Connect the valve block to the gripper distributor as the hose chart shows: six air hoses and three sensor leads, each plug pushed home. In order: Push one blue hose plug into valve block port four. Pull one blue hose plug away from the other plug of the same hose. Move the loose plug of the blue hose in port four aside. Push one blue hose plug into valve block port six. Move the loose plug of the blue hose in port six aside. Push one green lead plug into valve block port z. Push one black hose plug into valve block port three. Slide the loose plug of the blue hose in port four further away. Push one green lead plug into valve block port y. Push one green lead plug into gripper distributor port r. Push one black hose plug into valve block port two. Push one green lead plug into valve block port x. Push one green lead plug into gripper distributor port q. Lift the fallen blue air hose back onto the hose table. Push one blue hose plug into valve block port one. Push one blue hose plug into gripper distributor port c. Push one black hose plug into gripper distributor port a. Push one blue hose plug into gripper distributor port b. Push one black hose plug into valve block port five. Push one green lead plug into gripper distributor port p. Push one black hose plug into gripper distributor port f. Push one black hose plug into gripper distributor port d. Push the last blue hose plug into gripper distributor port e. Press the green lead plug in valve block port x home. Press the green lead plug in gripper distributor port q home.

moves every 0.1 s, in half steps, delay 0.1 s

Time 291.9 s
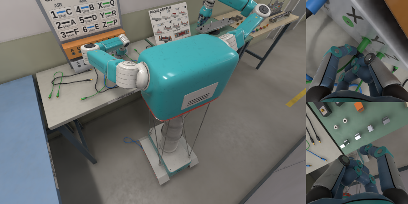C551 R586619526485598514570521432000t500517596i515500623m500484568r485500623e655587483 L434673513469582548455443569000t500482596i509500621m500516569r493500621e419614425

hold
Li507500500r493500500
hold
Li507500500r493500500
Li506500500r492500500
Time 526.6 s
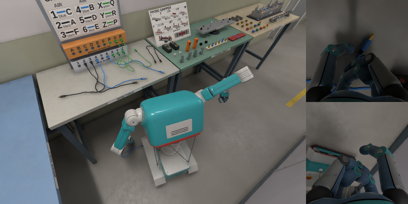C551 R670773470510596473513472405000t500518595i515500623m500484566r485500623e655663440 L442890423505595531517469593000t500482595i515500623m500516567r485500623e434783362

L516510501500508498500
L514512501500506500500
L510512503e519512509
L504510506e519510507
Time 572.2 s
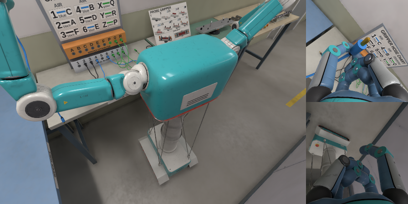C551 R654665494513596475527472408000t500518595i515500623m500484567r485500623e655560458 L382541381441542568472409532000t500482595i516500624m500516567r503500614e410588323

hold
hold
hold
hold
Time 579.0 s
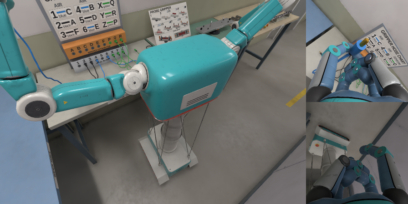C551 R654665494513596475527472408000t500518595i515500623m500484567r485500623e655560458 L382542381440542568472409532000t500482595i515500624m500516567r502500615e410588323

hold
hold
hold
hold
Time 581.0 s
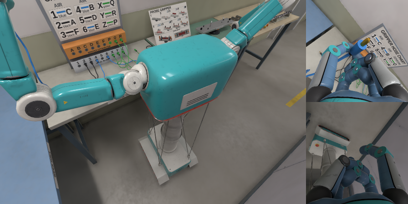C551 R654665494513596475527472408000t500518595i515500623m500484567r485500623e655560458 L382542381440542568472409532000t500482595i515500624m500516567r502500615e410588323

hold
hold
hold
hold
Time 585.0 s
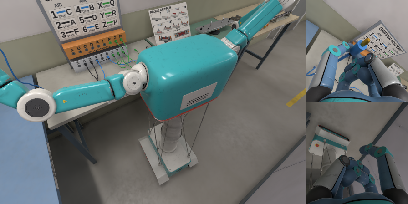C551 R654665494513596475527472408000t500518595i515500623m500484567r485500623e655560458 L352554385468535588488406533000t500482595i515500624m500516567r502500615e410594322

L540526521502520500500
L550524528504522500500
L557522532506524502500
L561524531504526502500
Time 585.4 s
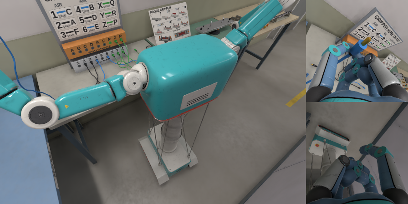C551 R654665494513596475527472408000t500518595i515500623m500484567r485500623e655560458 L361560390481533593493406532000t500482595i515500624m500516567r502500615e410601319

L561526531504526500500
L559532534504524500500e505532490
L557540534502522500500e509530487
L555548532500520500500
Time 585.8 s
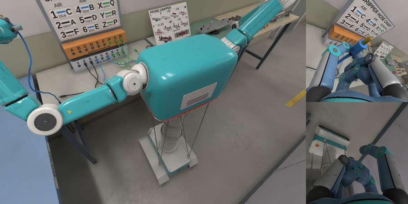C551 R654665494513596475527472408000t500518595i515500623m500484567r485500623e655560458 L373566397496530595499405530000t500482595i515500624m500516567r502500615e411606318

L550554530498518500500
L548556530498516500500
L546560528498516500500
L544560527498516500500
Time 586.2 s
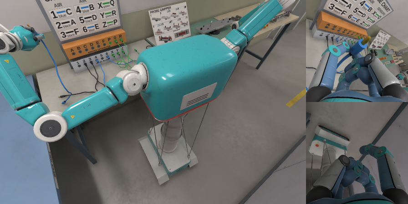C551 R654665494513596475527472408000t500518595i515500623m500484567r485500623e655560458 L386580404511532594504405531000t500482595i515500624m500516567r502500615e414616315

L542556527498516500500
L534546521498512500500
L523530514498508500500
L513514507
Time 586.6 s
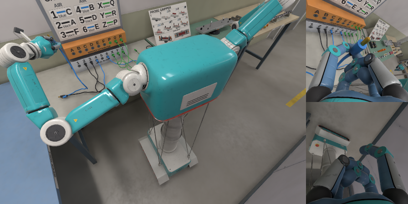C551 R654665494513596475527472408000t500518595i515500623m500484566r485500623e655560458 L394590409519533592507406532000t500482595i515500624m500516567r502500615e415621315

hold
hold
hold
hold
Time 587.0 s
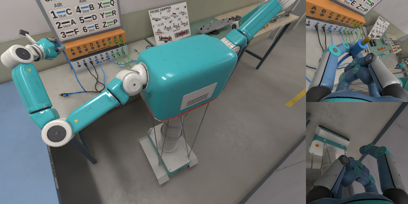C551 R654665494513596475527472408000t500518595i515500623m500484567r485500623e655560458 L396593410521533592507406533000t500482595i515500624m500516567r502500615e415622315

hold
hold
hold
L503512510504500500500
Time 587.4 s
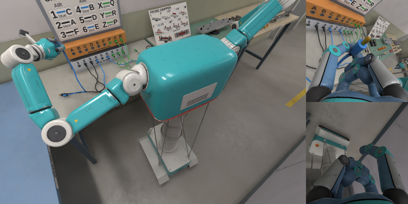C551 R654665494513596475527472408000t500518595i515500623m500484567r485500623e655560458 L395593410521533592507406533000t500482595i515500624m500516567r502500615e415622315

L506528522510498499500
L509546535516496497500e516542499
L512560545522494494500e522556500
L512568551522492496500
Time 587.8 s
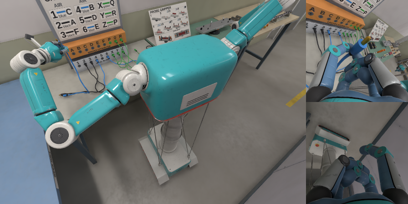C551 R654665494513596475527472408000t500518595i515500623m500484567r485500623e655560458 L396599415520527594506404526000t500482595i515500624m500516567r502500615e417627315

L512570553520490496500
L510570553512486499500
L506572550502482500500
L502572546492476501500
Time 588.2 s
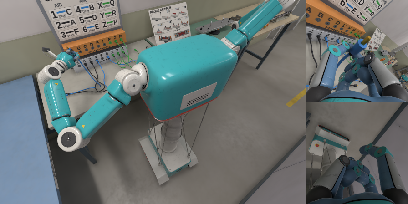C551 R654665494513596475527472408000t500518595i515500623m500484567r485500623e655560458 L399616428511513598502401513000t500482595i515500624m500516567r502500615e422640316

L497570544482472501500
L497560536478474500500e467420495
L500550530478478498500e475476518
L498546528478476498500e485534533
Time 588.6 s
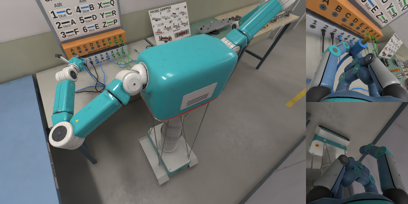C551 R654665494513596475527472408000t500518595i515500623m500484566r485500623e655560458 L398630436495524597499403523000t500482595i515500624m500516567r502500615e418629315

L490556531474470496500
L485564533469466494500
L480568530467464491500
L478568522467464489500
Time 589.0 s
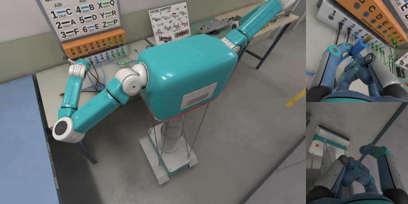C551 R654665494513596475527472408000t500518595i515500623m500484567r485500623e655560458 L395645443473545585487411543000t500482595i515500624m500516567r502500615e412641330

L473568514469464488500
L468566506471464486500e478506558
L466564503473464484500e480500552
L464562499475464482500e486508553
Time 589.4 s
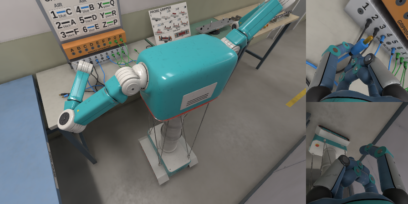C551 R654665494513596475527472408000t500518595i515500623m500484567r485500623e655560458 L387660445458565563464424554000t500482595i515500624m500516567r502500615e408643343

L468558500476464480500
L470552500476464480500
L474544500478464478500
L478536502482462475500
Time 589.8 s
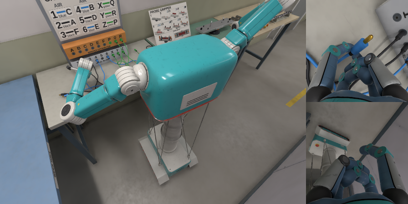C551 R654665494513596475527472408000t500518595i515500623m500484567r485500623e655560458 L381672445455579541442439554000t500482595i515500624m500516567r503500614e407646353

L482528501484460475500
L484522501484460477500
L486518501488462477500e494490551
L488516501490462475500e487476539
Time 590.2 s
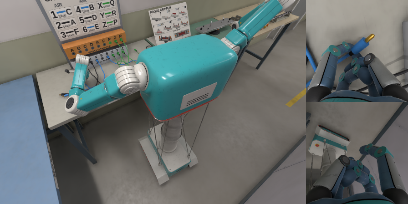C551 R654665494513596475527472408000t500518595i515500623m500484567r485500623e655560458 L376680445463592515416460536000t500482595i515500624m500516567r503500614e406647368

L488510499492468481500e488480531
L492506499495478486500
hold
L500498500500496498500
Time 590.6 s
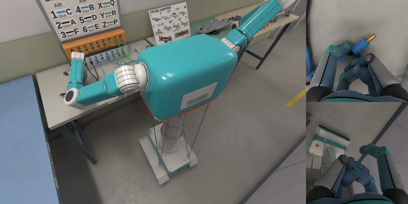C551 R654665494513596475527472408000t500518595i515500623m500484566r485500623e655560458 L374683444474597504405474519000t500482595i515500624m500516567r503500614e404645373

hold
hold
Li500500499r494500506
Li500500498r487500508
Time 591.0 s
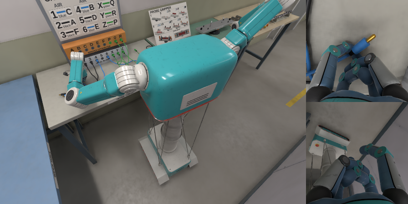C551 R654665494513596475527472408000t500518595i515500623m500484567r485500623e655560458 L374683444475597504405474518000t500482595i515500624m500516567r503500614e404645373

Li501500498r486500508
Li501500500r489500504
Lr490500502
Lr494500501
